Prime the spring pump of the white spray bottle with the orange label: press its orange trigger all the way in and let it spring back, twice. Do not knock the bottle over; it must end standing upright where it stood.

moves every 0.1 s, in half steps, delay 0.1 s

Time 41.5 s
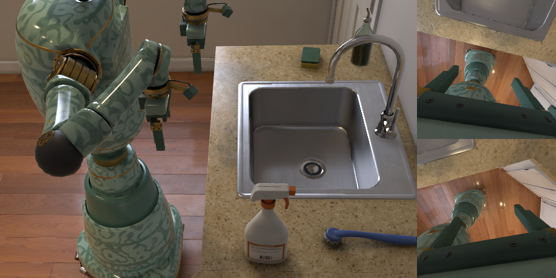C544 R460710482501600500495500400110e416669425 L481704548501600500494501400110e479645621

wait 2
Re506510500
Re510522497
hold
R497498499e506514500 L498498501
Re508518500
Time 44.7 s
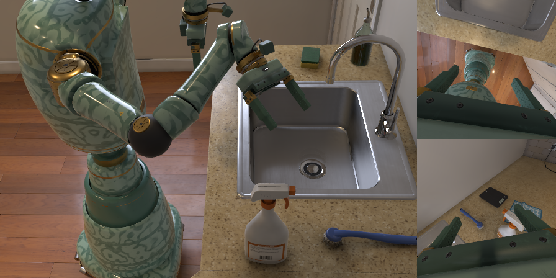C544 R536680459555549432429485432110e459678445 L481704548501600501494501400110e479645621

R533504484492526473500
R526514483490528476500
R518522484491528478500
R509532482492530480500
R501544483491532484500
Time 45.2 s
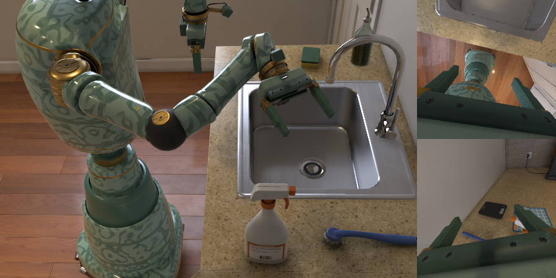C544 R545682454544532416412501453110e467683454 L481704548501600501494501400110e479645621

R491552484488532489500
R483558486487532492500
R480558489487530493500e510594545
R477554493489526497500e501606550
R471556494490524501500e496590547
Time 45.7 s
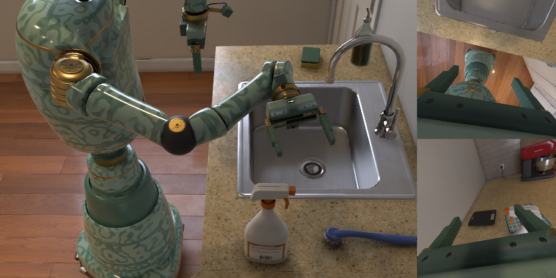C544 R543697449520520404402508482110e471699464 L481704548501600501494501400110e479645621

R464564499484524503500e490584549
R455576504481528506500e486584555
R456572507481526508500
R463558509484520509500
R471542507488514508500
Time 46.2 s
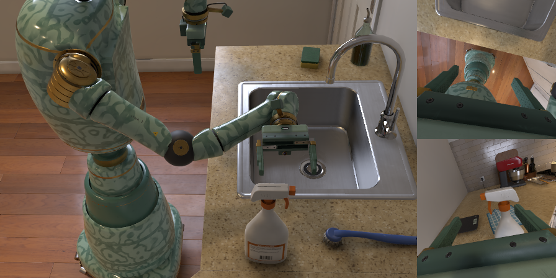C544 R533716449495507400400504506110e468722477 L481704548501600501494501400110e479645621

R476530505491508505500
R487516504494504502500
hold
hold
hold
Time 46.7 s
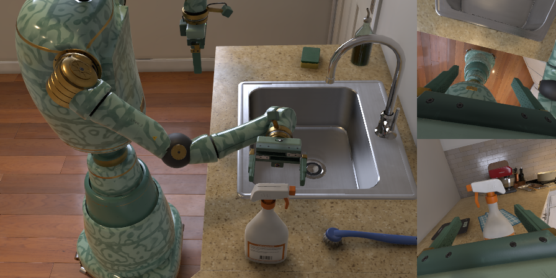C544 R528723450487499401401500513110e466728482 L481704548501600501494501400110e479645621

hold
hold
R498496501
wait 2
R495500485
R492502467500498500500e487508477
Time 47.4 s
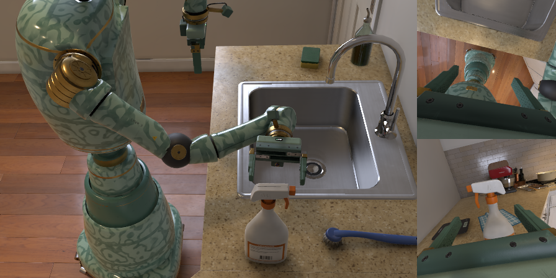C544 R528723450487500401401500513110e466728482 L481704548501600500494501400110e479645621

R488502447500496500500e479510465
R487502437500496500490e474508456
R486500433500496500500e475504453
R488500435500496500483e475500453
R491498444
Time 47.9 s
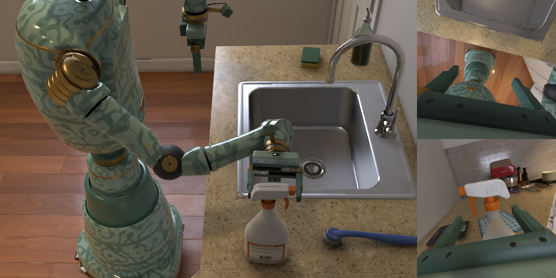C544 R526724436490500401401500510100e460730472 L481704548500600500494500400110e479645621

R493500458500498500496
R495498472
R498498482
R499498490
hold
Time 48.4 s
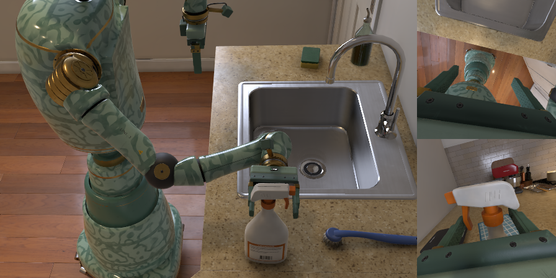C544 R524724425491500400400500509087e457728465 L481704548501600500494501400110e479645621

R498500501
hold
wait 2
R498498501500500500478
R496496501500500500473
R494498502
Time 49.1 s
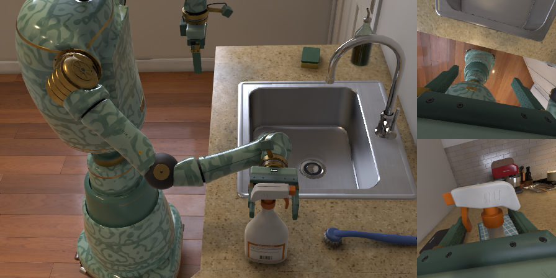C544 R524724424492500400400500508069e457728464 L481704548501600501494501400110e479645621

R494498502500500500493
R494498502
R494496502
hold
hold
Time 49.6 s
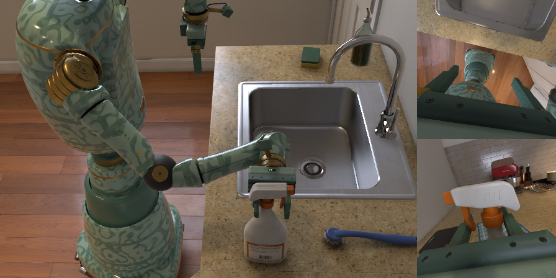C544 R523724425492500400400500508056e456729464 L481704548500600501494501400110e479645621

R498496501500500500490
R498498501500500500490
R498496501500500500493
hold
hold
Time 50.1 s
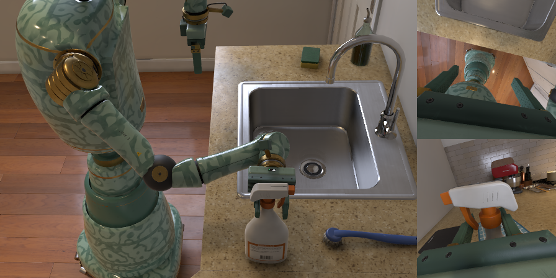C544 R523724425492500400400500508050e456729464 L481704548500600501494501400110e479645621

R498496501500500500504
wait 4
R497494503
hold
hold
hold
R500496500500500500510
R504496501500500500506
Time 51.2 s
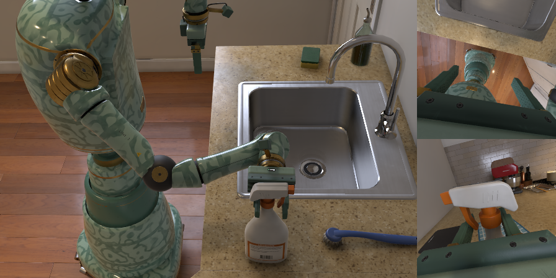C544 R523724425492500400400500508050e456729464 L481704548500600501494501400110e479645621

R504496501
R504496501499500498524
hold
hold
hold
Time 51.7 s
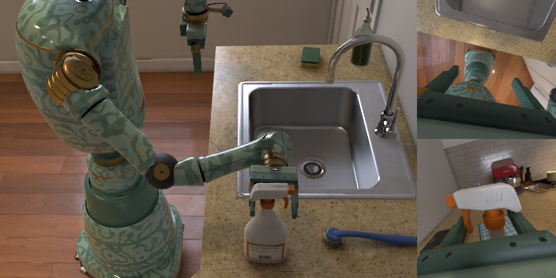C544 R524723425491500400400501509082e457728464 L481704548501600500494501400110e479645621

hold
hold
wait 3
R500500500
R500502500
hold
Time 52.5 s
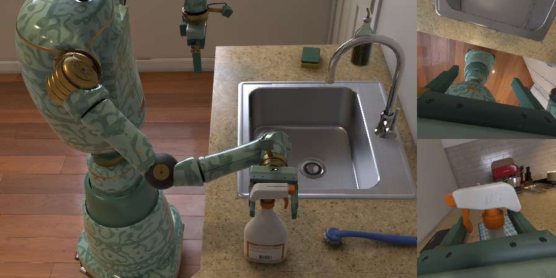C544 R524723425491500400400500509082e457728464 L481704548501600501494501400110e479645621

hold
hold
R498500501500500500483
hold
hold
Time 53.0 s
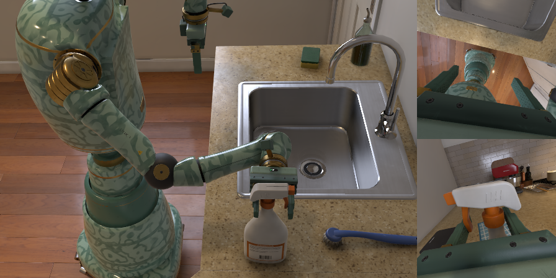C544 R524724425492500400400500508065e457728465 L481704548501600501494501400110e479645621

R498498501
R496498501500500500496
R494498500
R494498500500500500492
R494498502
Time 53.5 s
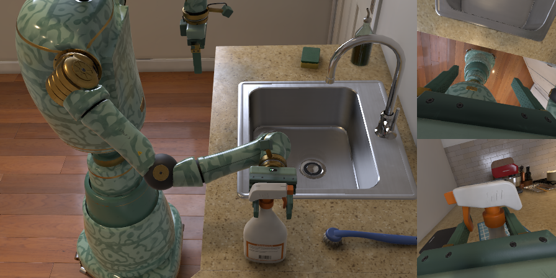C544 R524724425491500400400500509055e457729464 L481704548500600500494501400110e479645621

R494496502
hold
hold
R498496501500500500490
hold
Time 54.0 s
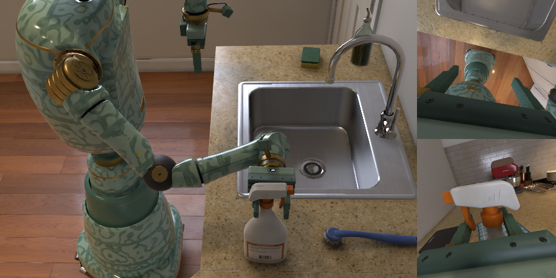C544 R523724425492500400400500508050e456729464 L481704548500600501494501400110e479645621

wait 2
R498496501500500500494
R498496501500500500510
R501496502
R504496501500500500503
R504498501
R504498501499500498530
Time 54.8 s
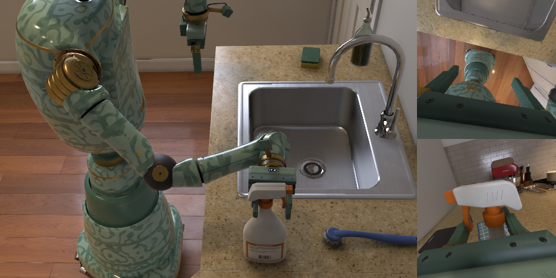C544 R524724425492500400400499508057e457729464 L481704548501600501494501400110e479645621

hold
hold
hold
R501500502500500500512
R501498516
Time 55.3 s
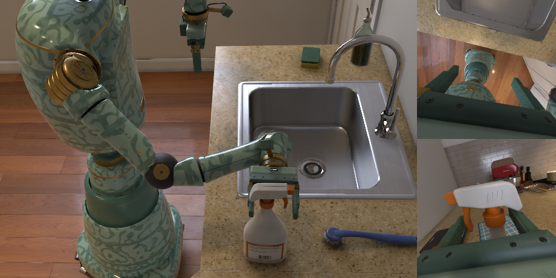C544 R524724425491500400400500509087e457728465 L481704548501600501494501400110e479645621

R502498535500500500511
R504500561
R507500584
R508500594e515526581
R508500592e514522586
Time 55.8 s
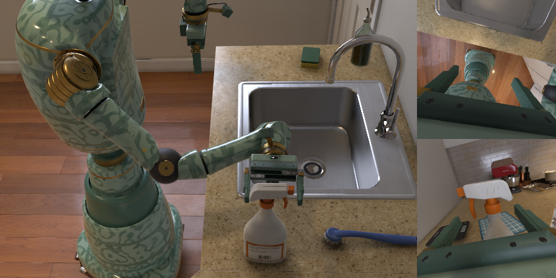C544 R525724437492500400400500508110e460731473 L481704548501600501494501400110e479645621

R506500574e511512568
R503498551e507506548
R500500527
hold
hold
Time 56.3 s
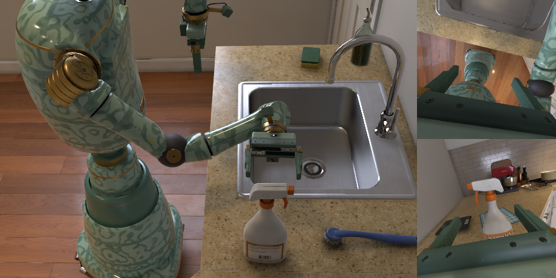C544 R527724455491500400400500509110e462735490 L481704548501600501494501400110e479645621

R499498498
hold
hold
hold
hold
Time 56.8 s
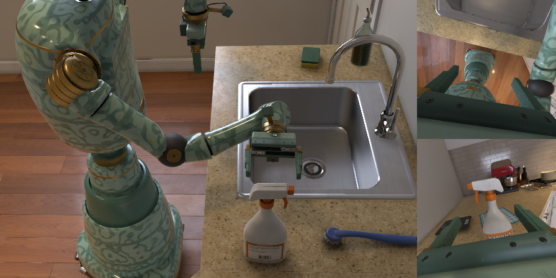C544 R527724455491500400400500509110e462735490 L481704548501600500494501400110e479645621

hold
hold
hold
hold
hold
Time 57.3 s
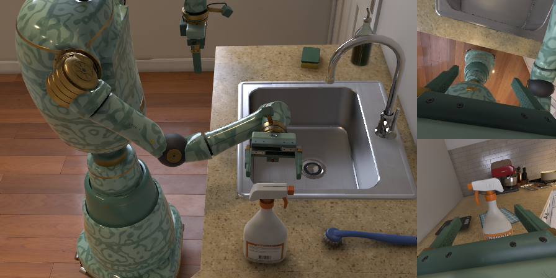C544 R527724454491500400400500509110e462735490 L481704548501600500494501400110e479645621

done
